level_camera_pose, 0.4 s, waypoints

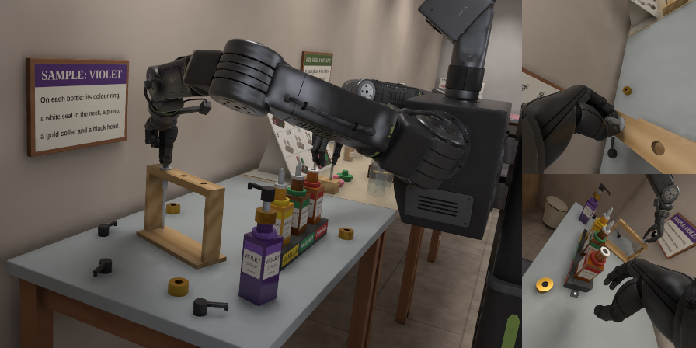R 197 278 1328, 0 100 0, -77 0 -63, 37, tips 13 15 104, 20 64 105, 5 64 105, -9 34 56, -18 33 50. L -183 266 1133, 0 100 0, 24 0 -97, 8, tips 13 -27 105, 20 -48 106, 5 -47 106, -8 -34 55, -18 -33 50. Base. Camera 1249, 2 24 97, 100 -9 0
R549569582500600500423500437037t500500500i500500500m500500500r500500500l500500500 L454566533500600500524500403008t500500500i500500500m500500500r500500500l500500500 B500500500

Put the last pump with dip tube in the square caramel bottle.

Ri500501499 L454567533500600500524500403000t501487496i499508497m500504498r500500497l501500498
